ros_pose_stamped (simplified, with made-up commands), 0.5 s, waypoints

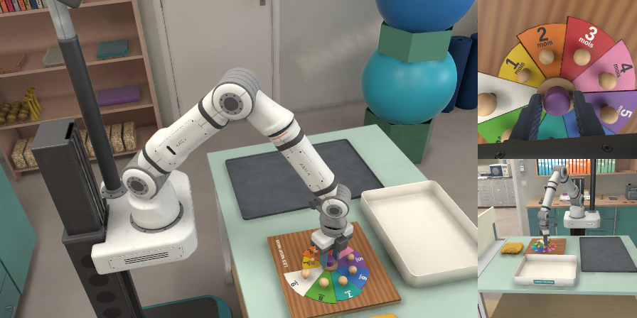R 535 -236 53, -1 0 -100, 93 37 0, 35. Base. Camera 199 -983 1005, 10 80 -59, 98 -18 -6
pose: {position: {x: 0.5347, y: -0.2363, z: 0.0527}, orientation: {x: -0.560, y: -0.829, z: 0.000, w: 0.004}}
gripper: {position: 0.0354}
base: {forward: 0.0000, left: 0.0000, turn_left: 0.000}

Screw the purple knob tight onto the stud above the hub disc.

pose: {position: {x: 0.5344, y: -0.2365, z: 0.0523}, orientation: {x: -0.319, y: -0.948, z: -0.001, w: 0.003}}
base: {forward: 0.0001, left: 0.0000, turn_left: 0.000}
